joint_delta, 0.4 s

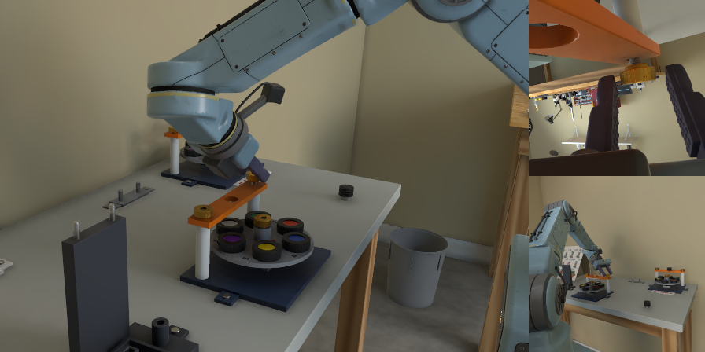R joints -41 50 -17 77 -53 108 -75, 543 184 116, -23 -69 -68, 95 -31 0, 34. Torso joints 507. Base. Camera 224 867 367, 39 -86 -32, -90 -43 5

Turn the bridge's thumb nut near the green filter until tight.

R596380593632707198607500 B500500500
